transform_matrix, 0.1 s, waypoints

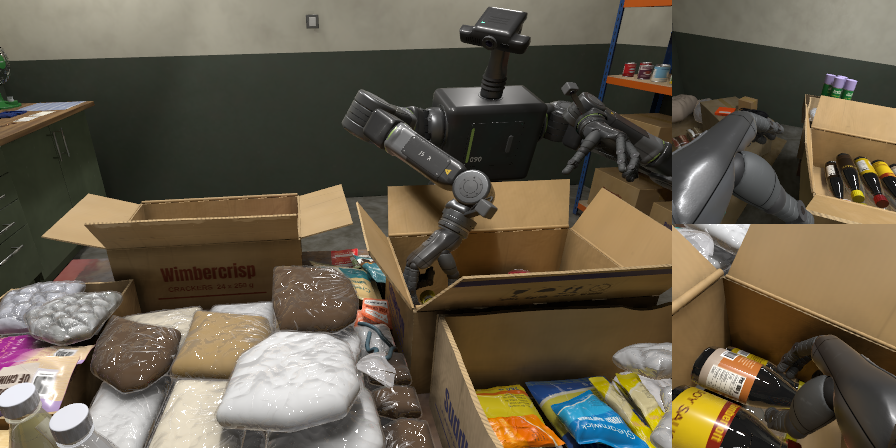R 660 -325 96, 36 9 -93, -1 -100 -10, 45, tips 15 17 124, 24 77 125, 7 77 125, -10 40 66, -22 39 60. L 485 63 279, 51 -59 -63, -85 -45 -27, 96, tips 15 12 123, 21 -106 124, 4 -106 125, -13 -107 122, -28 -104 102. Camera 1316 -564 577, -90 8 -42, 10 99 -2
right matrix: 0.933 -0.010 0.361 0.660 -0.044 -0.995 0.086 -0.325 0.358 -0.096 -0.929 0.096; gripper: 0.045; thumb: 0.015 0.017 0.124; index: 0.024 0.077 0.125; middle: 0.007 0.077 0.125; ring: -0.010 0.040 0.066; little: -0.022 0.039 0.060
left matrix: 0.125 -0.853 0.507 0.485 -0.671 -0.450 -0.590 0.063 0.731 -0.266 -0.628 0.279; gripper: 0.096; thumb: 0.015 0.012 0.123; index: 0.021 -0.106 0.124; middle: 0.004 -0.106 0.125; ring: -0.013 -0.107 0.122; little: -0.028 -0.104 0.102

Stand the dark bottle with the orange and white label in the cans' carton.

right matrix: 0.931 -0.010 0.364 0.661 -0.044 -0.995 0.087 -0.325 0.362 -0.097 -0.927 0.084; index: 0.023 0.077 0.125; little: -0.020 0.039 0.060
left matrix: 0.124 -0.852 0.508 0.485 -0.671 -0.449 -0.590 0.062 0.731 -0.268 -0.627 0.279
